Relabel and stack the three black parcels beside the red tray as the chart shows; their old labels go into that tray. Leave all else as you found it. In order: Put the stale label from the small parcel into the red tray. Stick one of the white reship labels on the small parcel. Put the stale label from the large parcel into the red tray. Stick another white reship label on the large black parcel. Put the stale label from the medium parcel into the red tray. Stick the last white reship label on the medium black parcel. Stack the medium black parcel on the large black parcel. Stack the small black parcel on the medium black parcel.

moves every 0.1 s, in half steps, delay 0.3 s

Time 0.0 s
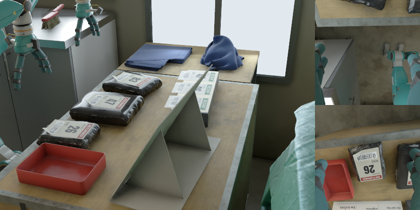C527 R393626551499600501539500592126t500425646i512574647m488574647e355580489 L423626656500600500462500407126t500575645i512426647m488426647e369568707

hold
Le507512508
Le518532517
Le524544520
Le525544516
L499500502e524540514
Le521534512
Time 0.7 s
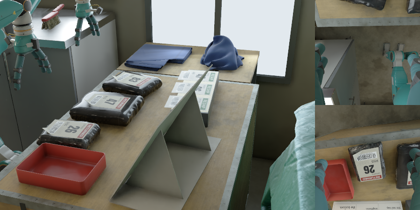C527 R393626551499600501539500592126t500425646i512574647m488574647e355580489 L423626656500600500462500407126t500575645i512426647m488426647e371571709

Le518530509
Le517526506
Le514522504
Le512518503
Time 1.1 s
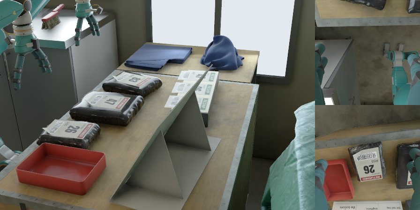C527 R393625551499600501539500592126t500425646i512574647m488574647e355580489 L422626656500600500462500407126t500575645i512426647m488426647e375580712

hold
R501504498501506498500t500507500i500493500m500493500 L500502491499496502500t500492500i500508500m500508500e516516499
R502512492503518495500t500512500i500488500m500488500 L499508473497488505500t500488500i500512500m500512500
R503518484504532491500t500511500i500489500m500489500 L498512448497478507500t500489500i500511500m500511500
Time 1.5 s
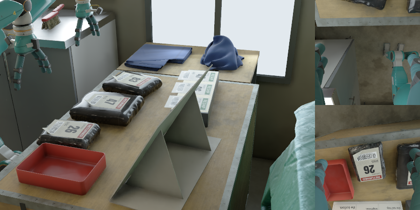C527 R393626551499600501539500592126t500425646i512574647m488574647e355580489 L422626656500600500462500407126t500575645i512426647m488426647e378585713

R503524479506544487500t500509499i500490499m500490499 L496520423495466511500t500492500i500511500m500511500
R504528478508550484500t500507500i500489500m500489500 L496524405491458514500t500493500i500511500m500511500
R504530478508552484500t500506500i500489500m500489500 L495526398491454515500t500494500i500511500m500511500
R504530478509552485500t500506500i500488500m500488500e469504472 L494526395492452516500t500494500i500511500m500511500
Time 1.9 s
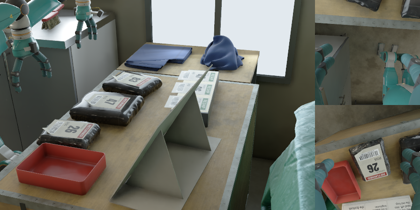C527 R393628549503600502550497586109t500436646i512562647m488562647e353581486 L422627650497600498471498404109t500564646i512437647m488437647e385589711

R503530479509552485500t500506500i500489500m500489500 L495526394491452518500t500494500i500510500m500510500
R503528479508552484500t500507500i500489500m500489500 L495526394490452517500t500493500i500504500m500504500
R506530478508552484500t500508500i500488500m500488500 L494528395491450515500t500492500i500503500m500503500e543524445
R506530478508552484500t500509500i500488500m500488500 L494526395491450515500t500499500
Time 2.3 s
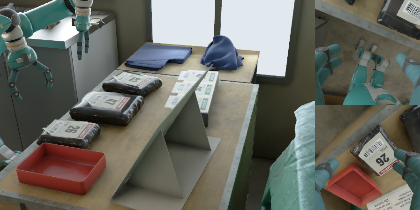C527 R395635544517598504581484557085t500445646i512547647m488547647e346583480 L421633625486599489508490401086t500555646i512452647m488452647e402598700

R503530479508552484500t500509500i500488500m500488500 L494526395491452515500t500492500i500510499m500510499
R503530479508552484500t500509500i500488500m500488500 L494528395491452515500t500497500i500501500m500501500
R503530479508552484500t500511500i500494500m500494500 L496526396491452515500t500496499
R504528482507546486500t500512500i500495500m500495500 L494526395491452515500
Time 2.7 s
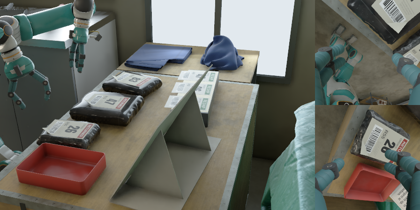C527 R396642539530596500594471521062t500455646i512534647m488534647e342585476 L419639602481595477545487411075t500549646i512456647m488456647e413605687

R504520486505536489500t500512500e501504498 L494526395491452515500
R502514490505524494500t500503499i500496499m500496499 L493526397491454515500
R500506496502512496500t500511496i500490497m500490497 L493524402491456514500
Rt500503499i500498499m500498499 L495522416492462512500
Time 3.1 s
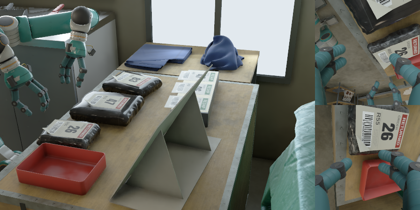C527 R397648535538592492591461486039t500468646i512525647m488525647e341588474 L418645579481591464574490433069t500544645i512457647m488457647e420611673

Rt500510498i500494499m500494499 L497516441494472508500
Rt500499502i500505502m500505502 L498508466496482505500
L500502487
Ri500505501m500505501
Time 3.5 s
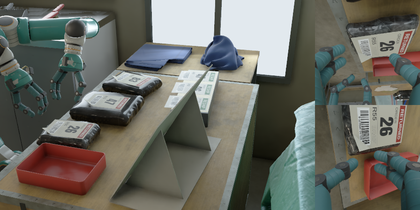C527 R397649534540591490588459478025t500476644i512519645m488519645e341588474 L417650559484587454591495459070t500544645i512457647m488457647e423616660

L500502500
hold
R500502500 L504508500
R500508500501500498500 L513522501
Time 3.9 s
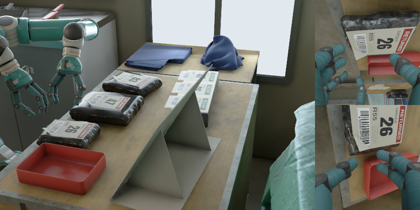C527 R397649534540591490588459478029t500476645i512522647m488522647e341588474 L417650556486587452593496464070t500544645i512457647m488457647e424617657

R500512500499500497500 L522538501
R501514498499500497500 L528548502500502500500
R500514500499500497500 L530550503
R500514500500502496500 L524548500
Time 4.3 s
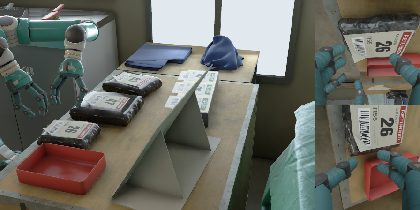C527 R397650534540591490588458478030t500476646i512523647m488523647e341588474 L418654556485587452593496464070t500544645i512457647m488457647e424618657

R500522500498502495500 L515542501
R501536498498502490500 L507532499498500499500
R504542497498500490500 L503528499
R510538498499500493500 L500526500
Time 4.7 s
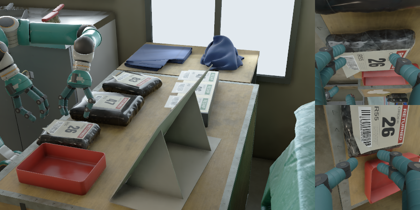C527 R397653534543590489587456478030t500476646i512523647m488523647e342590474 L424664556485587452593496463070t500544645i512457647m488457647e423623658

R516528499e511512505 L499530502
R521518499
R523508498 L501530503t500500501
R525504499
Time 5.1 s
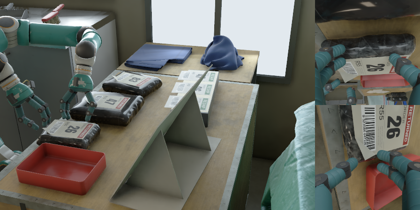C527 R398661534548587488584451478030t500476646i512523647m488523647e343595473 L424667556485585450593494463070t500544645i512457647m488457646e423626659

R525502499
R522500499 Lt500501501
R524500500t500501500 Lm500501502
R524500505 L500530500
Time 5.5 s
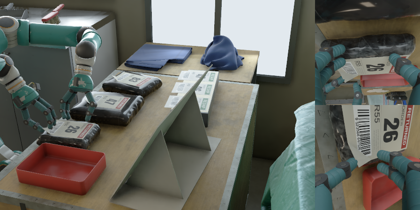C527 R403662533548587487584451478030t500476645i512523647m488523647e345596474 L424667556485585450593494463070t500544645i512457647m488456646e423626659

R524498511t500504500 Lt500500501
R522498519
R519498526t500506499
R517498530502500496500t500507499 Lt500497501m500497502
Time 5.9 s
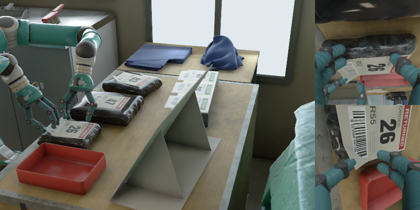C527 R405662533547587487585451478034t500472646i512523647m488523647e347596475 L425667556486585450593494463071t500545646i512457647m488458646e423626659

R516498532t500507499 Lt500497500
R512498526t500507499 Lt500496500m500496502
R511498519 Lm500495502
R508494502t500504499 Lt500495500
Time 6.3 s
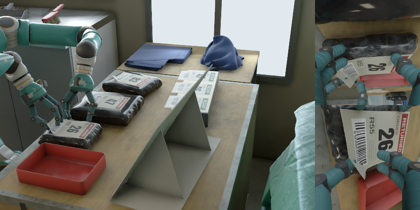C527 R407662538547587487584451478033t500473646i512523647m488523647e351596478 L425667557486585450593494463071t500547646i512457647m488460646e423626659

R505494494 Lm500495502
R503496493t500502499 Lt500495500m500494502
hold
Lt500494500m500494502
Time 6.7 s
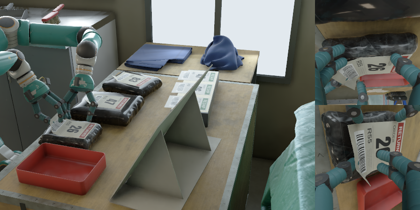C527 R409661541548587487584450478028t500478646i512523647m488523647e354597481 L425667556485585450593494463071t500546646i512457647m488459646e423626659

Rt500501499 Lm500494502
Rt500501500i500495500m500495500 Lm500493502
R504500497t500500501 Lt500494500
R506500496t500499500i500495500m500495500 Lm500493501
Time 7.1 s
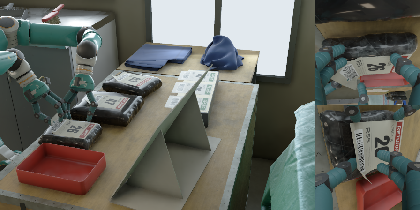C527 R409660541548587488584450478028t500478645i512523647m488523647e353596481 L425667556485585450593494463071t500545646i512457647m488458647e423626659

R508500497i500495500m500495500 Lt500494500
R508500497t500501500i500495500m500495500e502492505 Lm500492501
R508500497t500501500i500495500m500495500 Lt500494500
R508500497t500501500i500495500m500495500
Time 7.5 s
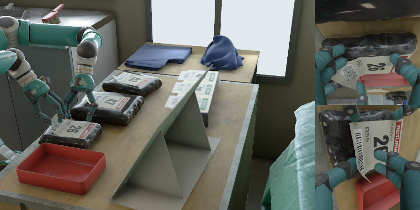C527 R410660540548587488584450478025t500477646i512519647m488519647e353596481 L425667556485585450593494463070t500545646i512457647m488458647e423626659

R508502497i500495500m500495500 Lt500494500
R510502498i500495500m500495500
R510502498i500495500m500495500 Lm500491502
R510500498i500495500m500495500
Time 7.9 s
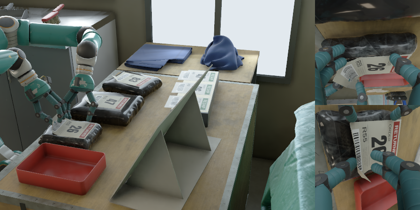C527 R411659540548587488584450478020t500475646i512512647m488512647e353595481 L425667556485585450593494463070t500544645i512457647m488458646e423626659

R510498498500502500500t500504499i500498499m500498499 Lt500494500i500501499
R512494497t500506498i500497498m500497498 Lt500494500m500491501
R518486495t500508498i500497498m500497498
R525478494 Li500499500m500491501
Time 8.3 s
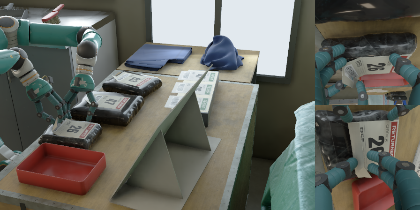C527 R412659540548587487584450478014t500475646i512507647m488507647e353595481 L425667556485585450593494463070t500544645i512457647m488458647e423626659

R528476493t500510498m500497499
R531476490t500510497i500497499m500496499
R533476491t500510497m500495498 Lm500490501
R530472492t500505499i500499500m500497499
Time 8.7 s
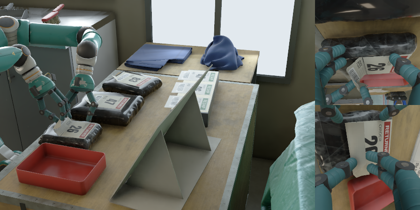C527 R415656539548587487584451477014t500475646i512505645m488506646e354594482 L425667556485585450593494463069t500544645i512458646m488458646e423626659

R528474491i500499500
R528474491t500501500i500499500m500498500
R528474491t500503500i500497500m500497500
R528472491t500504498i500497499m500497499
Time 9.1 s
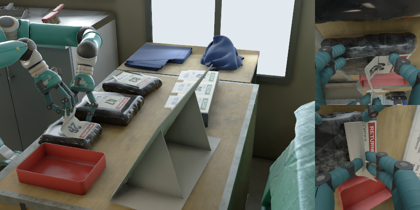C527 R422650537548587487584450477001t500485644i512502645m488503645e354592483 L425667556485585450593494463069t500543645i512457646m488457646e423626659

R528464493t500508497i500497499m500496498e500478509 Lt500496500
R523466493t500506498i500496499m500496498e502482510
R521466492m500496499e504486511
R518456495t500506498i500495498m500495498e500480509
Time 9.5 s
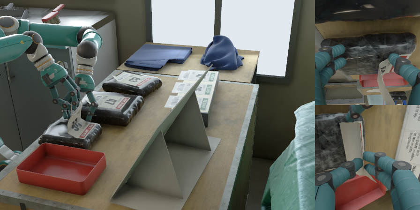C527 R428644536548587487584450477000t500485644i512500645m488501645e355591484 L425667556485585450593494463069t500543645i512457646m488457646e423626659

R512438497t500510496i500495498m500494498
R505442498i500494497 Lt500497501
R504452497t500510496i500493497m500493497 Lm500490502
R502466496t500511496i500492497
